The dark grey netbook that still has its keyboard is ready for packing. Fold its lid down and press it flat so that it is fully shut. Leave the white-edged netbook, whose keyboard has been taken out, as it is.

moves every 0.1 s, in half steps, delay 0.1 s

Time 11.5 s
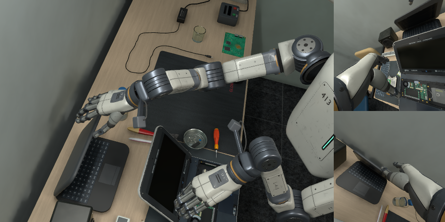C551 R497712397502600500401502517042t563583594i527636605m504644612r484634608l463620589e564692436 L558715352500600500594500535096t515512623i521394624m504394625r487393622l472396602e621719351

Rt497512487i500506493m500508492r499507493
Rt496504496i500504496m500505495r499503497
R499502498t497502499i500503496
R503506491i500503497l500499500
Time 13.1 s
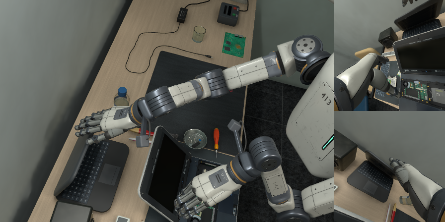C551 R501718386503600500402503518029t556604574i527643597m504653602r482645598l461620588e565694430 L558715352500600500594500535096t515512623i521394624m504394625r487393622l472396602e621719351

R509526468
R498528488i500500501
R494528500
R498530501
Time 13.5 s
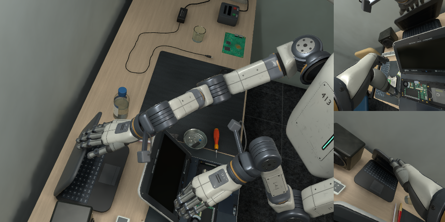C551 R502724381502600499402502517030t556604574i527645596m504653602r482645598l460621588e567696427 L558715352500600500594501535096t515512623i521394624m504394625r487393622l472396602e621719351

R506532500499500496500l500502497
R513534500l500502497
R523534499497498484500i501496504
R532534496497498478500
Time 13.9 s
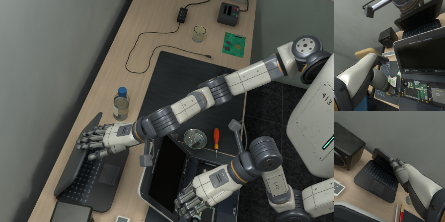C551 R504726380500600500402500518032t556604574i526647592m504654601r482647595l460623585e568698427 L558714352499600500594501535096t515512623i521394624m504394625r487393622l472396602e621719351

R534532495496498474500i501495506m500499501r501497503l501500498
R536528495493498473500i501496504r501497504l501500498e499502504
R534526495492498469500m500499502r501497504l501500498e492492509
R529522499494496466500i501496505m500499502r501497504l501500497e488484508
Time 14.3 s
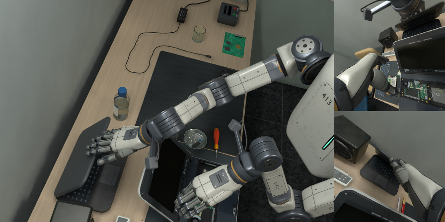C551 R511728379509600498402510518031t556604574i526645594m504654601r482646596l460623586e569699427 L558715352500600500594501535096t515512623i521394624m504394625r487393622l472396602e621720351

R525520500494496466500i501496506l500501496e489482504
R523522499493498464500i501495506m500499501l500502495e489482504
R519524500494498466500m500499501r500496505l500504494e489480504
R517526501494498466500l500503496e490482503
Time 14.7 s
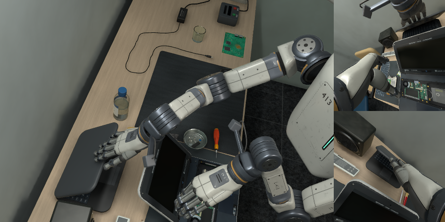C551 R516729378526596495405527517031t556604574i527644596m504655600r483645597l460623583e566695428 L558715352500600500594501535096t515512623i521394624m504394625r487393622l472396602e621720351

R515522502494498468500i500496504m500498502r500497503l500502500e490480501
R513522500495498470500i500496504m500497503r500498502l500499504e489478499
R509522501495500472500i499498503r500498502l500498504e491478497
R507524502496500474500i499499501r500499500l500497504e493482492
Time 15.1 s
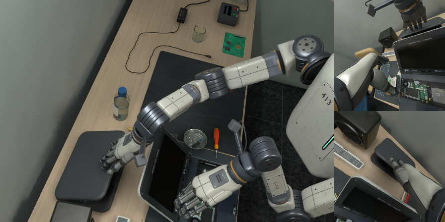C551 R519732378542590493411543515028t556604574i527640600m504654601r483642600l460625583e564691428 L558715352500600500594501535096t515512623i521394624m504394625r487393622l472396602e621719351

R505528503497500476500i499501500m500497504
R503528501495500478500i500502498r499502497
R503532503496500482500i500503497r499503497
R503534503498500486500i500502497
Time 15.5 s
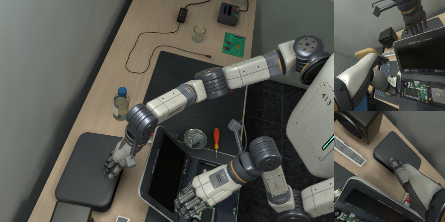C551 R520737378554584491418555514028t556604574i527642599m505653603r482643599l460623585e563688426 L558715352500600500594501535096t515512623i521394624m504394625r487393622l472396602e620720351

R503532503498500488500m499498502
R504528501496500489500i500501499r500501500
R506522500496500489500m499499501
R509526501498500488500
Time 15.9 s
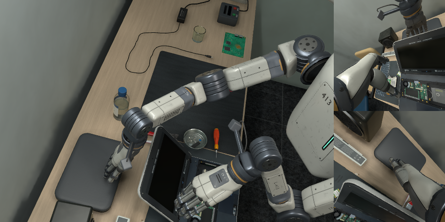C551 R520740377556582490419557513030t556604574i527644597m503653602r482646597l460623585e564688424 L558714352499600500594501535096t515512623i521394624m504394625r487393622l472396602e620719351

R509528503
R508530506499500484500
Rm504498502
hold
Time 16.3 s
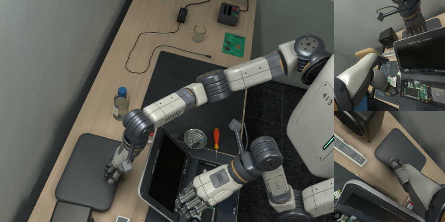C551 R520741377555583490419556514030t556604574i527644597m501654601r482645598l460623585e564688423 L558714352499600500594501535096t515512623i521394624m504394625r487393622l472396602e621720351

R509528510m505497503
Rm505497504
Rm506497504
R507516510498498486500m506496505
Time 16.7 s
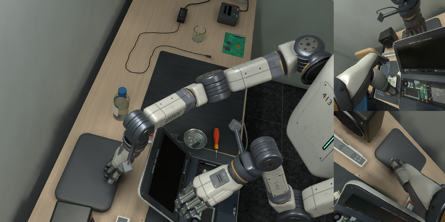C551 R520741377555583490418556515030t556604574i527644597m502655600r482645598l460623585e564688423 L558714352499600500594501535096t515512623i521394624m504394625r487393622l472396602e621720351

R502504512499498492500
R499486511498498494500m505496505
R495466506499498496500
R497448503499500503500m499499501
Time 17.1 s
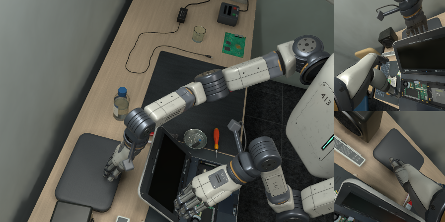C551 R519739378554584491417555515029t556604574i527644597m508651605r482645598l460623585e564689425 L558715352500600500594500535096t515512623i521394624m504394625r487393622l472396602e620720351

R501444502500500506500m497502498
R505444503501500510500m496503497
R506442500504500513500
R510444499503500516500m499501498
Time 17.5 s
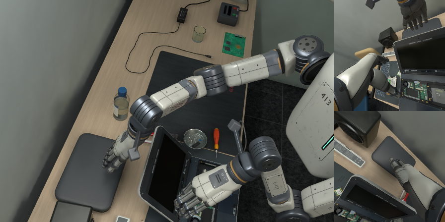C551 R519725378546588492413547516030t556604574i527644597m505654602r482645598l460623585e562687428 L558715352500600500594500535096t515512623i521394624m504394625r487393622l472396602e620720351

R514446498504498518500
R519448500505500522500m500500499
R525450498505500522500m500499500e495490518
R527458498504500520500m500499500e491482519
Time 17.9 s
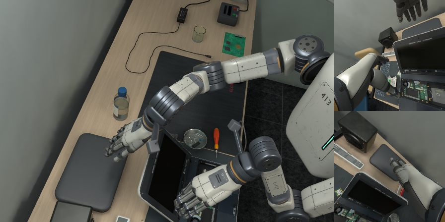C551 R522715378534594494407534516028t556604574i527644597m504651605r482645598l460623585e562686431 L558715352500600500594500535096t515512623i521394624m504394625r487393622l472396602e620720351

R524464497504500518500m500499500e491480518
R520474498502500514500m500505494e493484513
R515482500503500510500m500506493e495484510
R508492499
